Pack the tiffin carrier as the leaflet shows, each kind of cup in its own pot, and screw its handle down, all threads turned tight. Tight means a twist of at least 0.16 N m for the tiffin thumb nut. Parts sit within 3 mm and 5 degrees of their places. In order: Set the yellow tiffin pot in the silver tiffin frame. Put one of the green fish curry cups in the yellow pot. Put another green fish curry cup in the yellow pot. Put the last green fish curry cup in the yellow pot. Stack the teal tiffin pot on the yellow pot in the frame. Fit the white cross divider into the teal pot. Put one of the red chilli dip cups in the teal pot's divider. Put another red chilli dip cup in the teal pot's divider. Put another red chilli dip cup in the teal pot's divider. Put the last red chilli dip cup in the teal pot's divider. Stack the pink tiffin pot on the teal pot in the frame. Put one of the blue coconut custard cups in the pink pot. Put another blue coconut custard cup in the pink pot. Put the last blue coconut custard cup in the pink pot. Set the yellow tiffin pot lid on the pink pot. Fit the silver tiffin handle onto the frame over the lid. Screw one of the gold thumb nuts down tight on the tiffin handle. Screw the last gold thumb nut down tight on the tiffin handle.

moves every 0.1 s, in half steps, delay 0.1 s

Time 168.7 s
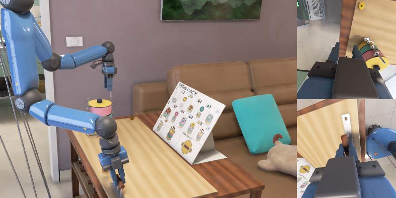C518 R478672524520598508409521465018e393602548 L448639714500600500538500407043e382592671

hold
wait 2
R498486500
R498470502
R496454514498494500500
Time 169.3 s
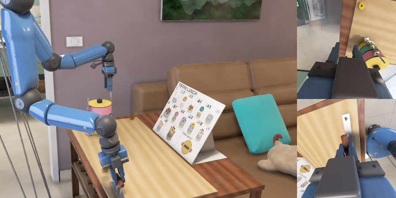C518 R478668525519598508409521464018e393602548 L448639714500600500538500407043e382592671

R493444530498488502500
R487446556496478502500
R482456582496468502500
R478464596496462504500
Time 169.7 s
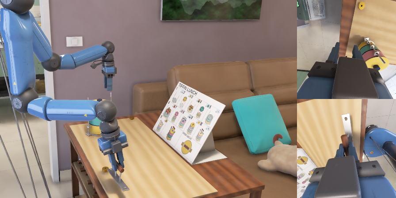C518 R475659536517598508416518450018e388603549 L448639714500600500538500407043e382592671

R478466600496460504500
R478468602498458504500
R476468601500458504500
R476468601500458504500
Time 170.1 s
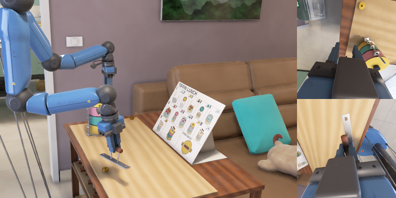C518 R471651558511599509434514426018e385602549 L448639714500600500538500407043e382592671

R476468603498458502500
R478466604500460502500
R478466604500460504500
R478466602500458504500
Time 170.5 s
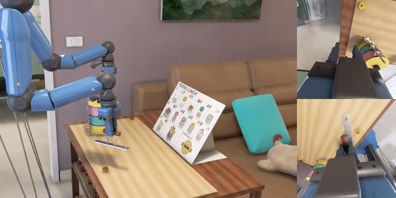C518 R465644580506599510460512409018e388603548 L448639714500600500538500407043e382592671

R478468602502458502500
R478466602502458502500
R476466603502458504500
R476466605504460504500
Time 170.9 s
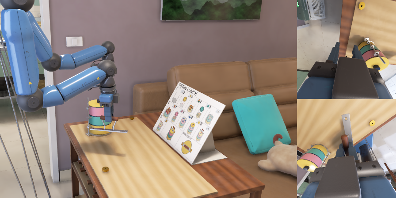C518 R460637605500599512494512401018e396602553 L448639714500600500538500407043e382592671

R478466604504460502500
R478466604504458502500
R478466602504458502500
R478466602504460502500
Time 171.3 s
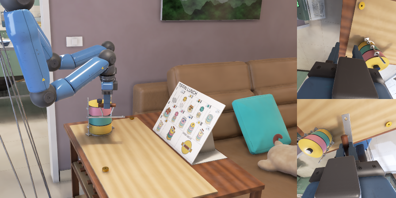C518 R455630625496599513520514403018e405600564 L448639714500600500538500407043e382592671

R476466603504460502500
R476464603506458502500
R476464601508460502500
R478468596508462502500
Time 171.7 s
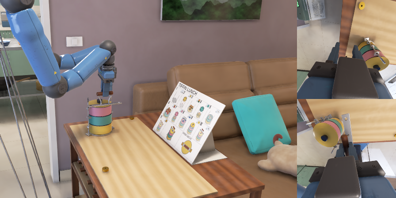C518 R450623647490598514549517414018e412595579 L448639714500600500538500407043e382592671

R480470588506464502500
R485476566504474500500
R491484540504484500500
R496492518
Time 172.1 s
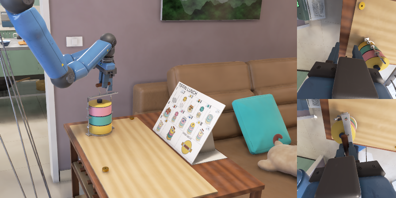C518 R447619662486598515565520427018e415589590 L448639715500600500538500407043e382592671

R500496506502498500500
R500496500
hold
hold
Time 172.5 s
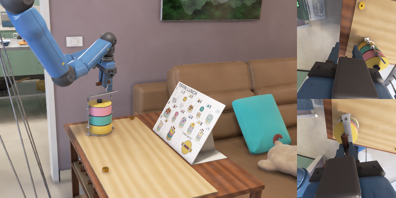C518 R447618663486598516566521428018e415589590 L448639714500600500538500407043e382592671

hold
R494500504
R490500510
R482500516
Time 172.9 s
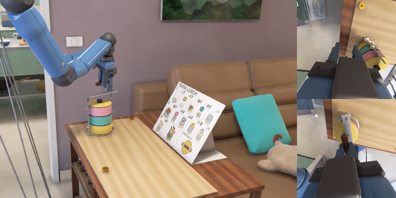C518 R445618665486598516566521427018e415588591 L448639714500600500538500407043e382592671

R478502520502498502500
R480506518
R486510514
R492516508
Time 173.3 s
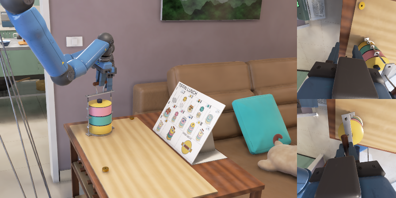C518 R442620668485598516566522428018e414588592 L448639714500600500538500407043e382592671

R498520502
R500526498
R500526498
R500518500
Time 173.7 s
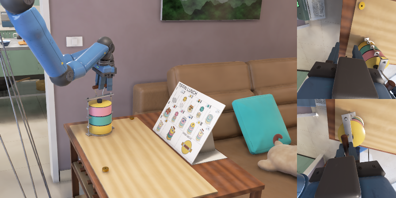C518 R442626668485598516566522428018e413589591 L448639714500600500538500407043e382592671

R498510500500500500518
R498504500
hold
hold
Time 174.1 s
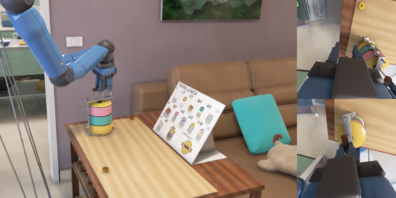C518 R441627668485598516566522428027e413589591 L448639714500600500538500407043e382592671

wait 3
R500500500
hold
hold
R500490500 L512494500500500500496
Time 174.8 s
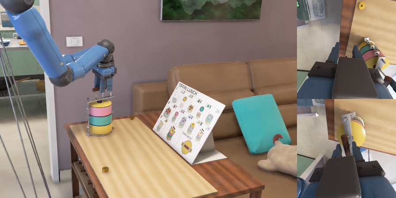C518 R442627668485598516566522428036e413589591 L448639714500600500538500407043e382592671

R502478498 L528490501
R510470490 L552482501
R520470478 L572474502
R537482459 L586470504
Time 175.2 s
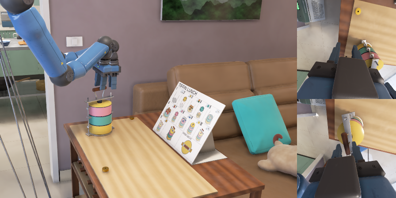C518 R444621666485598516566522428036e414589591 L458635715500600500538500407039e391587674

R555498441 L592468504
R563510429 L588468502500500500500
R566514423500502498500 L580470502
R564510419498502492500 L558478503
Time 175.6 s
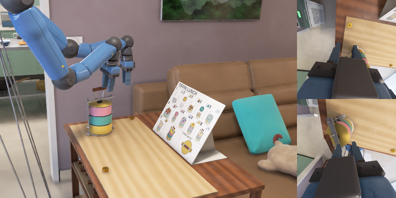C518 R457623652485598517566522428036e418591583 L478629716499600500538500407039e407573679

R562502417496500486500 L536484501
R560496417494500480500 L514492500
R558492415492502478500
R556490415492502478500
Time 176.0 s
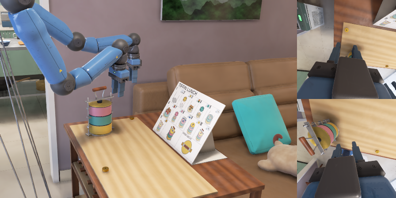C518 R470622633498599513567511427036e417594575 L483627716500600500538500407039e411568680

R552490423494502478500 L500500502
R539492443494500484500
R525496463496500490500
R512498484498500494500
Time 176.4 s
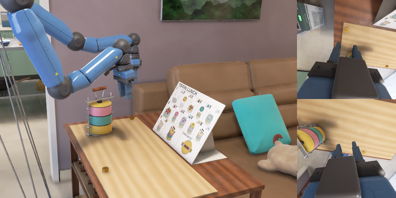C518 R479621620510599509568500426036e416596570 L483627716500600500538500407039e411567680

hold
hold
hold
hold
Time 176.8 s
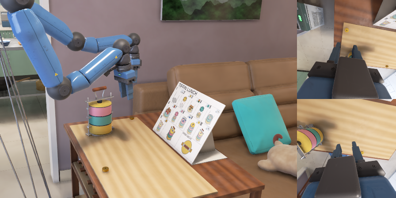C518 R480621620511599509568499426036e416596570 L483627716500600500538500407039e411567680

R500506498 L500506498
R500518498e500518500 L500516498e500518500
R500530500e502532502 L500528500e500534500
R500538500e502540502 L500540500e500542500
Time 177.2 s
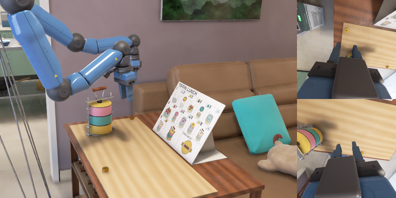C518 R480626619511599509568499426036e416600569 L483632716500600500538500407039e411571680

R500546502e498542498 L500548502e500540500
R500552500e496542498 L500550500e500540500
R498544500e498540498 L500544500e500540500
R498538498e500540500 L500540498e500540500
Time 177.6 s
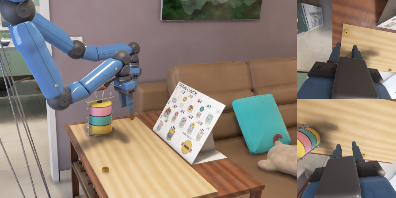C518 R480635620511599509568499426036e416609569 L483642716500600500538500407039e411580680

R500538500e500540500 L498538500e500540500
R500538500e500540500 L498536500e500540500
R500538500e500540500 L500538500e500540500
R500540500e500540500 L500540500e500540500
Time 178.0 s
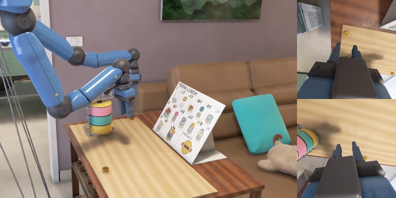C518 R480645619511599509568499426036e416618569 L483652716500600500538500407039e411589680

R500540500e500540500 L500540500e500540500
R500538500e500540500 L500538500e500540500
R500536500e500540500 L500536500e500540500
R500536500e500540500 L500536500e500540500
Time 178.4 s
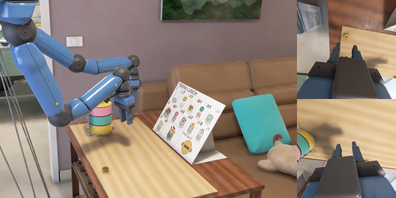C518 R480653619511599509568499426036e416627569 L483659716500600500538500407039e411598680

R500538500e500540500 L498540500e500542500
R498540500e500540500 L498540500e500542500
R498536500e500540500 L500536500e500540500
R500526500e504538504 L500526498e500540500
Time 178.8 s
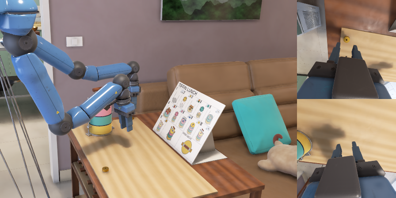C518 R479662620511599509568499426036e416636569 L483669716500600500538500407039e411607680

R500514500e504524502 L500512498e500526500
L500504500
hold
hold
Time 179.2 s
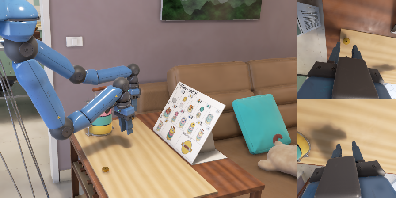C518 R480663620511599509568499426036e416638570 L483669716500600500538500407039e411610680

hold
hold
L500510500
L498522498500498500500
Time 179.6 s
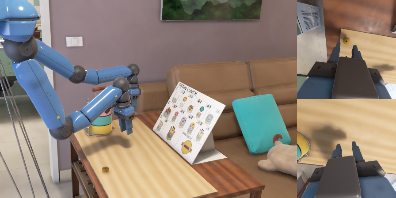C518 R480663620511599509568499426036e416638570 L483670716500600500538500407039e411610680

L498536498500496500500
L498546498500496500500
L498546500
L498538500500498500500
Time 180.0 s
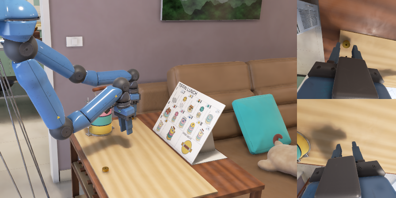C518 R479663620511599509568499426036e416638570 L482679716500600500540500408039e412609680

L498526500
L500514500
L500506500
hold
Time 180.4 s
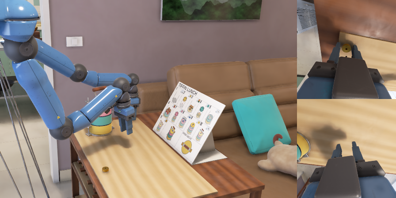C518 R480663620511599509568499426036e416638570 L482683716500600500540500409039e412608681

hold
L500500500500500500479
hold
hold
L500498500
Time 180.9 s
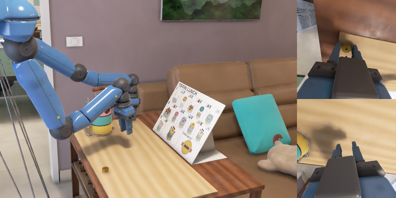C518 R480663620511599509568499426036e416638570 L482684716500600500540500409027e412608681

hold
hold
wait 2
R500496498 L500496500
R500488498e500488500 L500488500e500490500
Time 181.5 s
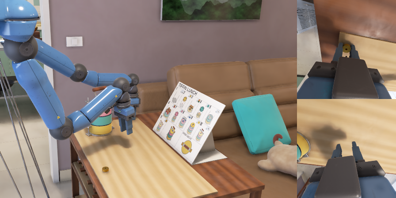C518 R480663619511599509568499426036e416638570 L482683716500600500540500409025e412608681

R500476500e500474500 L500476500e500476500
R500464500e500464500 L500464500e500464500
R498456500e502460502 L498454498e498464498
R498448500e502458502 L498446498e496466498
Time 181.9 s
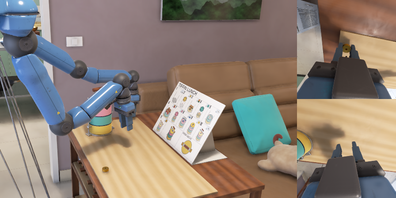C518 R480655619511599509568499426036e416632570 L482676716500600500540500409025e412601681

R500454500e502458502 L498454498e498462498
R500460500e500460500 L500460500e500458500
R500460498e500460500 L500460500e500460500
R498458498e500460500 L500458500e500462500
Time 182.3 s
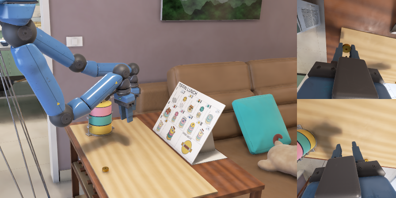C518 R480646619511599509568499426036e417623570 L482666716500600500540500409025e412593680

R498462500e500460500 L498462500e500460500
R498462500e500460500 L498460500e500460500
R500460500e500460500 L500458500e500460500
R500458500e500460500 L500458500e500460500
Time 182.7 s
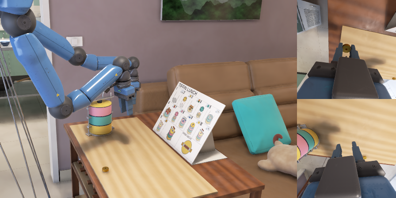C518 R480637619511599509568499426036e417614570 L482657716500600500540500409025e412584681

R500460500e500460500 L500460500e500460500
R500462500e500460500 L500462500e500460500
R500462500e500460500 L500462500e500460500
R500460498e500460500 L500460500e500460500
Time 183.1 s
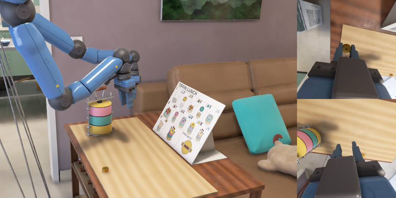C518 R480628620511599509568499426036e417605570 L482649716500600500540500409025e412575681

R498460498e500460500 L498460500e500462500
R498466500e498462498 L498464500e500460500
R500476500e496464496 L500474498e502458502
R500488500e496478498 Le502474502
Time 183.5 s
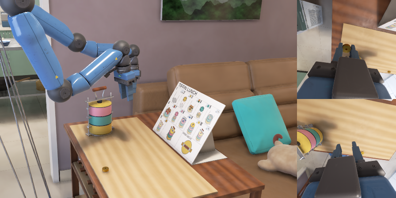C518 R480621619511599509568499426036e416597570 L482641716500600500540500409025e412566681

R500496500 L500496500
hold
hold
hold
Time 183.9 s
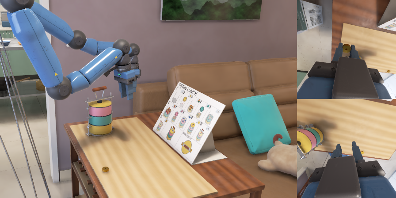C518 R480621619511599509568499426036e416596569 L482641716500600500540500409025e412565681

L494494490500492500500
L484490478500484500500
L469488463500472500500
L457482449500458500500
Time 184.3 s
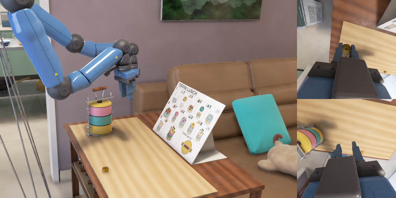C518 R480621620511599509568499426036e416596570 L479640712500600500551500414025e407573677

L449478437500450500500
L445476431500446500500
L442476429500444500500
L445478431498444502500
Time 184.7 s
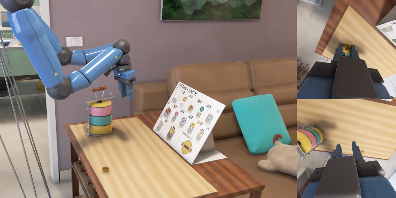C518 R480621619511599509568499426036e416596570 L467634697501600501581500441025e393587667

L449480435498448502500
L455480443498452500500
L465486457498464500500
L477492474500480502500
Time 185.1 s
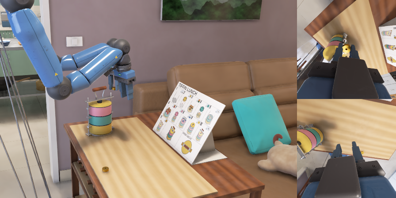C518 R480621619511599509568499426036e416596570 L457630685501600500596499472025e384594660

L490496486500490502500
hold
hold
hold
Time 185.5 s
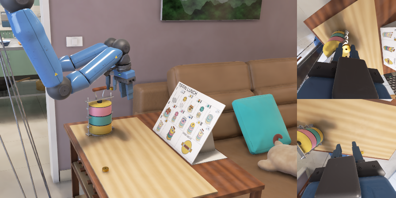C518 R480621619511599509568499426036e416596570 L456630684500600500597500476025e383594660

hold
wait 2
L498500494
L498500488500502500500
L496502484500504500500
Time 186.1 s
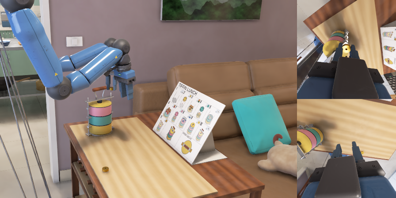C518 R480621619511599509568499426036e416596570 L456630682500600500597500475025e383594659

L496506484500506500500
L496508488
L498508494
L500510498
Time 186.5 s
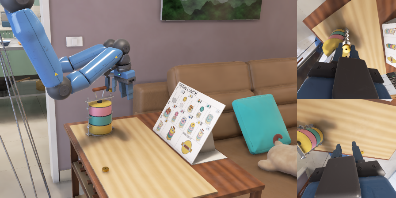C518 R480621619511599509568499426036e416596570 L455632680500600500596500473025e381595658

L500514500
L500514500
L500514500
L498510500
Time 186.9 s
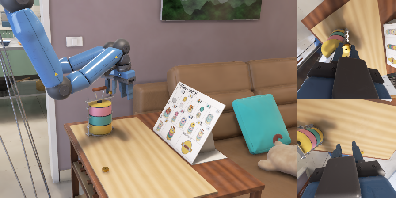C518 R480621619511599509568499426036e416596570 L455636680500600500596500473025e381595658

L498506500
hold
L500502500
hold
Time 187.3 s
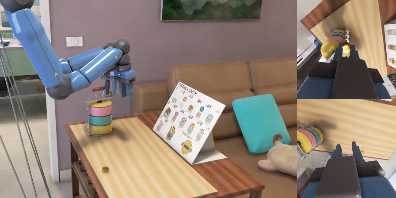C518 R480621619511599509568499426036e416596570 L455636680500600500596500473025e380595658

hold
L500498500500538500500
L500498500500574500500
L500498500500586500500
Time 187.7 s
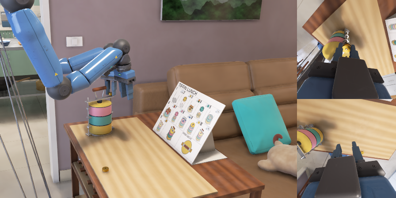C518 R480621619511599509568499426036e416596570 L455636680500600500581500441025e380595658

L500498500500586500500
L500498500500586500500
L500500500500588500500
L500500500500588500500
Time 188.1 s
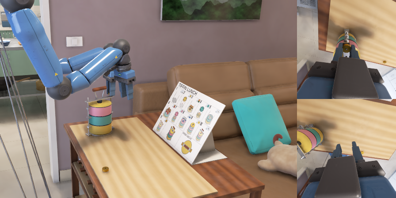C518 R480621619511599509568499426036e416596570 L455636680500600500527500404025e380595658

L500500498500580500510
L500500498500550500507
L500500498500510500500
L500500498500460500500
